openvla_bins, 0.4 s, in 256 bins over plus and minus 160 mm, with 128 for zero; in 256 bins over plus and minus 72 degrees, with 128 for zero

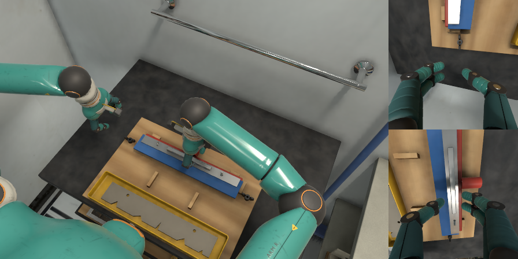R 2 75 932, 0 48 88, 46 -78 42, 31, tips 0 -25 146, 12 24 147, -12 23 146. L -253 -33 967, 10 33 94, -46 85 -25, 33, tips 0 25 145, 12 -25 147, -12 -24 146. Base. Camera 916, 0 -54 -84

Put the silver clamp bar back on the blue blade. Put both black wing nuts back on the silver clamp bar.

182 157 104 138 132 126 67 128 128 128 128 128 128 128 128 128 146 145 143 117 124 130 67 128 128 128 128 128 128 128 128 128 128 128 128
